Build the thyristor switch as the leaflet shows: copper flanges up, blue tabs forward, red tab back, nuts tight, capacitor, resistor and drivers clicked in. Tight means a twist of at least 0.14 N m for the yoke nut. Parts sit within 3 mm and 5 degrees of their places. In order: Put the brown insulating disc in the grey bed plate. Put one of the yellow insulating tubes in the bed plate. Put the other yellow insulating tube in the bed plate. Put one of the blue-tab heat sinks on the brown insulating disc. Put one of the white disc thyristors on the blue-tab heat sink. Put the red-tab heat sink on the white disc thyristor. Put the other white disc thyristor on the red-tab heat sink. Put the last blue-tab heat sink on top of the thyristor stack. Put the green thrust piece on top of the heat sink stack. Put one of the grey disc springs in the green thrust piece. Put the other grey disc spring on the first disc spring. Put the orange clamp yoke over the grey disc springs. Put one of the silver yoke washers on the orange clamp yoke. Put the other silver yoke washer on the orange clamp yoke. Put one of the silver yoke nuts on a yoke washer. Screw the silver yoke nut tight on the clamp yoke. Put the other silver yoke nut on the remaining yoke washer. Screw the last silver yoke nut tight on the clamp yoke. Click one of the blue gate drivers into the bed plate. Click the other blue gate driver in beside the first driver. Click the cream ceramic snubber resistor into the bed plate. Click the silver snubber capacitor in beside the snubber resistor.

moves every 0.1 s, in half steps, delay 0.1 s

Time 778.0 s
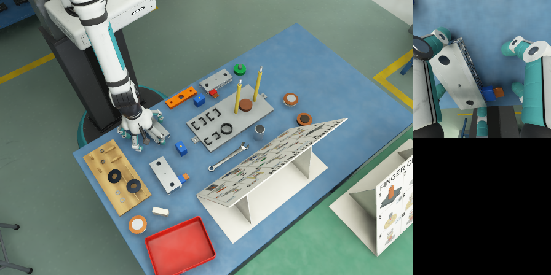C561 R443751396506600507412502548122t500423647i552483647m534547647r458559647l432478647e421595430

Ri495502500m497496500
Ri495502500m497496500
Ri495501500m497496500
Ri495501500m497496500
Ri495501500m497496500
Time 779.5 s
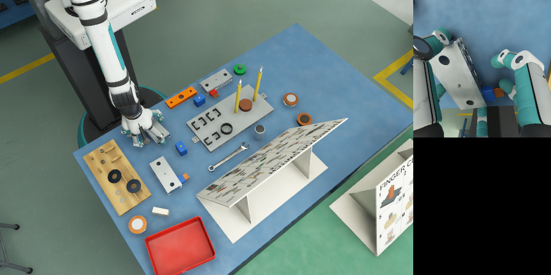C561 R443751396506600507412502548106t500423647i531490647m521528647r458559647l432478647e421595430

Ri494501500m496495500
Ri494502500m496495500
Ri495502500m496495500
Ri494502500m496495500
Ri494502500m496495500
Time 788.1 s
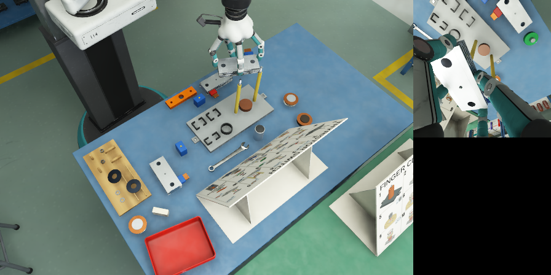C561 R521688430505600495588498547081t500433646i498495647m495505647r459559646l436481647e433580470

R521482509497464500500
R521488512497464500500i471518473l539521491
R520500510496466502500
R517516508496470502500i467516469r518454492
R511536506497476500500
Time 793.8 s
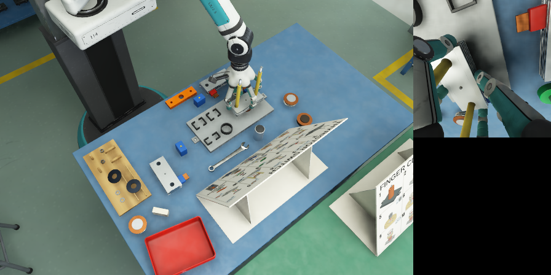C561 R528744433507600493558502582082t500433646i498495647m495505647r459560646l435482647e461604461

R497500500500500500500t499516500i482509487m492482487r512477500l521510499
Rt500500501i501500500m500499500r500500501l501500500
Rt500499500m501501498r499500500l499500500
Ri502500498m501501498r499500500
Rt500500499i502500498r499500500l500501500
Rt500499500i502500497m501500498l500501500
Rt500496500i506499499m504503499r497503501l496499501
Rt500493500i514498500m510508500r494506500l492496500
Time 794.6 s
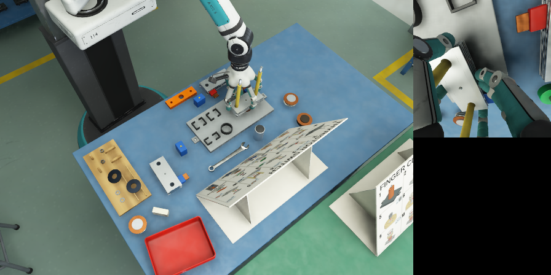C561 R528744433507600493558502582086t500430646i501494646m497508646r457562646l433481647e461605461

Rt500492500i520497501m514514501r493507500l489494500
Rt500490501i525496502m518517502r493507500l490494500
Rt500491500i525494501m518519501r495506500l490495499
Rt500490500i525494501m518519501l492497500
Rt500495500i522494500m515517500r499501500
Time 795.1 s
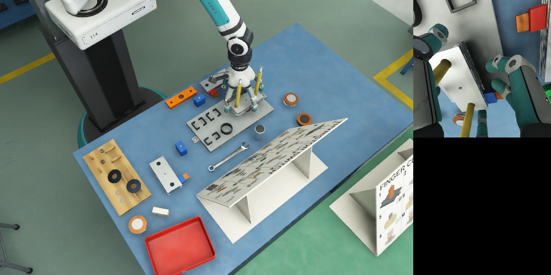C561 R528744433506600493558502582121t500417647i530489646m517527646r447573646l418474647e461605461

Rt500498500i518495500m512515500l498499500
Rt500502500i515495500m509512500
Ri513496500m508511500l501500500
Rt500502500i512496500m508510500l502500500
Rt500502500i512496500m507510500
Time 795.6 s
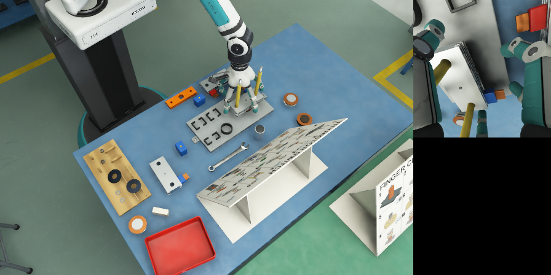C561 R528744433506600493558502582140t500414646i555482647m534547647r447573646l415473647e461605461

Rt500503500i511496500m507510500l502501500
Rt500503500i511496500m507509500l502501500
Rt500503500r501499500l503501500
Rt500503500i505499500r501498500
Rt500503500r502498500l503501500
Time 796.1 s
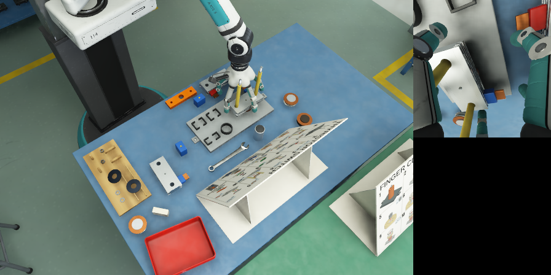C561 R528744433506600493558502582146t500419647i570477647m544560647r448572647l419474647e461605461

Rt500503500r502498500
Rr501498500l503501500
Rt500503500r501498500
Rt500503500r501498500l503501500
Rr502498500
Rr502498500l503501500
Rr502498500
Rr501498500l503501500
Rr501498500
R498484499r501498500
R498464499r502498500
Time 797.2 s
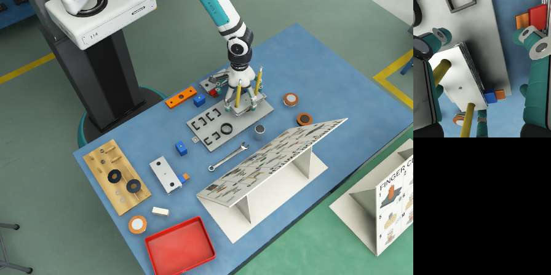C561 R528744433506600493558502582137t500425647i571477647m544560647r453565647l428477647e460604462

R497444500r502497500
R497430500t500499500r500501500l499499500
R497422500t500503500i497501500m498497500r501499500l502501500
R497416500502502501500t500506500i494502500m496495500r503496500l505502500
R499404502502504501500t500510500i491503500m494492500r505493500l509503500
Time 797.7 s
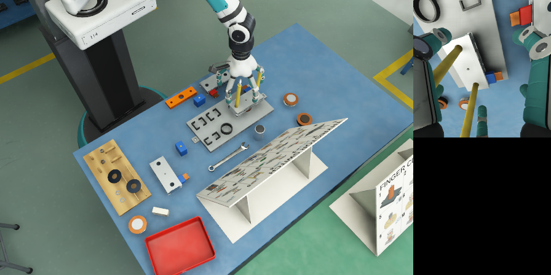C561 R528729433507599493558502582136t500425647i571477647m544560647r454564647l428476647e454596464

R500390503500508500500t500510500i489503500m493491500r506491500l510503500
R502392507501514498500i489503500m493491500r506491500l510503500
R504404511504520498500t500505500i489503500m493491500r506491500l510503500
R508428516506530499500t500504500i489504500m493491500r506491500l510503500
R513454520506540499500t500505500i489504500m493491500r507491500l510503500
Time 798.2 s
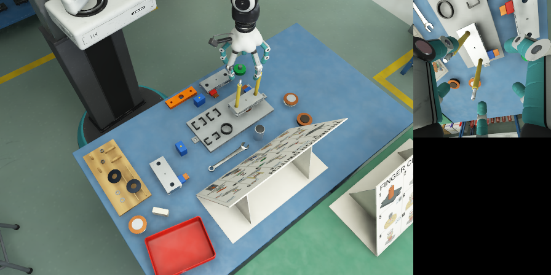C561 R529699435507600494569500573105t500438647i555482647m534547647r463551647l442481647e442585469

R528476519507550498500t500507500i495502500m497496500r507491500l511504500
R549484515506556495500t500508500i495502500m497496500r506491500l505502500
R574490506508558496500t500509500r503496500l505502500
R598492495507558498500t500505500r502497500
R605500488507550498500t500505500
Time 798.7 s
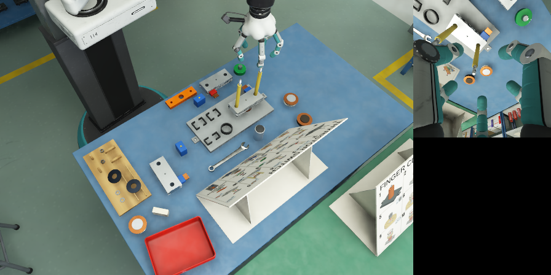C561 R544694438507600497595495530083t500448647i546485647m528539647r471540647l453485647e452593468

R602510485505542496500i495501499m497496499r504495499l505502499
R589534486505536496500t500508498i487504497m493489497r508489497l513504497
R575566488502528497500t500501500i499500500m499499500r501499500l502500500
R557592491502522497500i504499500m502503500r498503500l497499500
R539606495502516497500i507498501m504506501r496506501
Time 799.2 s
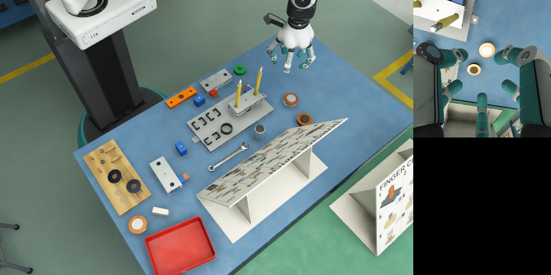C561 R568702435506600499600494497068t500455646i538488645m524533645r476533645l462488646e468614464

R524610496500510497500t500499500
R514610495500504497500
R505598496500502497500
R501580498500502497500
R500560500
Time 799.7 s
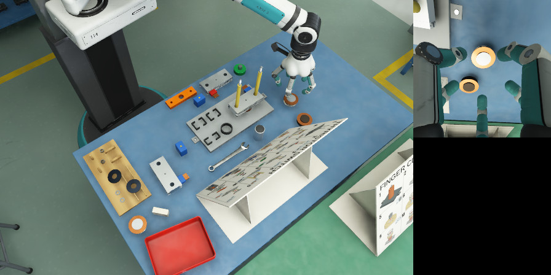C561 R575734434507600499599493487078t500453646i545486646m527538646r472538646l455486646e478639462

R498544499
R496526499
hold
R497498500
hold
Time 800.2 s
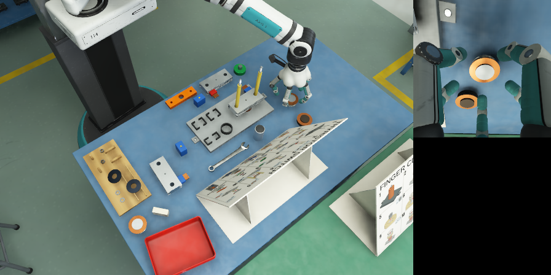C561 R575743434508600499599492487078t500453646i545486646m527538646r472538646l455486646e479643462

hold
R497510500
R497528500
R496538502
R496536502
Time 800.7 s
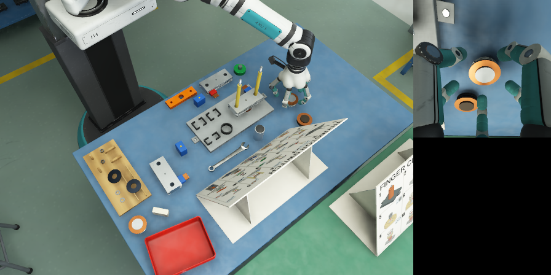C561 R575746434508600499599492487078t500453646i545486646m527538646r472538646l455486646e479646461

R497522500
R497508500
hold
hold
Rt500503500i497501500m498497500r502497500l503501500
Rt500505500i496501500r503496500l504501500
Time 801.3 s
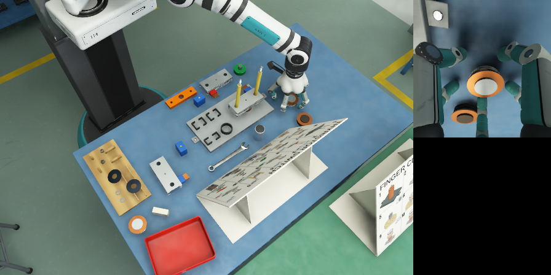C561 R575752434508600499599492487078t500453646i544486646m527538646r473538646l455486646e480650461

Rm498496500l504501500
Rt500505500i496501500m498497500r502496500l504501500
Rt500504500i496501500m498497500r502496500l504501500
Rt500504500i496501500m498497500r502496500l504501500
Rt500504500i496501500m498497500r503497500l504501500
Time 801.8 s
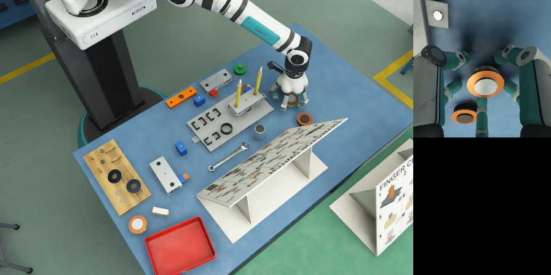C561 R576752434508600499599492487065t500460646i538487646m524533646r476533646l462487646e480650461

Rt500504500i496501500m498497500r500501500l504501500
Rt500504500i496501500m497497500l504501500
Rt500504500i496501500m500501500l504502500
Rt500504500i496501500l504502500
Rt500504500i496501500l504502500
